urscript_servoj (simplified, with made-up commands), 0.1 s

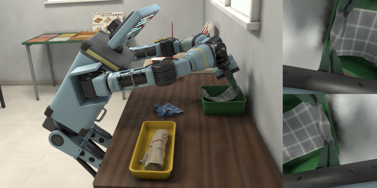R joints 136 11 -90 56 82 -75 -43, 742 -76 135, 45 9 -89, 89 -4 45, 2. L joints 135 3 -87 47 78 -77 -44, 745 31 135, 46 -7 -89, -89 -3 -46, 6. Torso joints 274. Base. Camera 477 -1510 645, -13 93 -35, 99 12 -6
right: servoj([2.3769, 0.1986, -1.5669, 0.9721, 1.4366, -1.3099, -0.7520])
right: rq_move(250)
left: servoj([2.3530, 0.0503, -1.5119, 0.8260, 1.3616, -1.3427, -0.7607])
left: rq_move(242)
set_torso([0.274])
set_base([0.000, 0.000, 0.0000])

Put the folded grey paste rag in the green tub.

right: servoj([2.3520, 0.1855, -1.5731, 0.9409, 1.4194, -1.2839, -0.7654])
right: rq_move(248)
left: servoj([2.3326, 0.0320, -1.5276, 0.7822, 1.3550, -1.3115, -0.7774])
left: rq_move(244)
set_torso([0.276])
set_base([0.000, 0.000, 0.0001])
